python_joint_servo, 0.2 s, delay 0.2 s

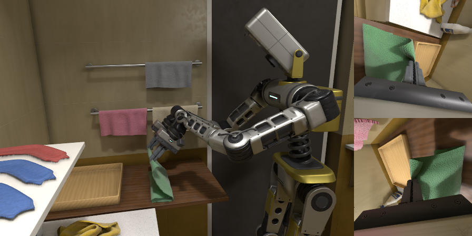R joints 42 7 -22 83 12 -78 -76, 642 -135 171, 67 10 -74, -73 -11 -67, 3. L joints 65 8 -69 76 21 -83 -22, 618 26 174, 67 10 -73, 73 10 68, 3. Torso joints 487. Base. Camera 536 1012 571, -2 -97 -23, -100 3 -3
right.servo_j([0.728, 0.128, -0.382, 1.446, 0.210, -1.359, -1.332])
right.gripper.move(0.003)
left.servo_j([1.131, 0.139, -1.199, 1.319, 0.374, -1.447, -0.385])
left.gripper.move(0.003)
torso.move(0.487)
base.move(0.000, 0.000, 0.000)

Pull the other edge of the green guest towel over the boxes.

right.servo_j([0.837, 0.065, -0.403, 1.086, 0.220, -1.177, -1.374])
right.gripper.move(0.000)
left.servo_j([1.131, 0.046, -1.188, 0.984, 0.411, -1.232, -0.489])
left.gripper.move(0.000)
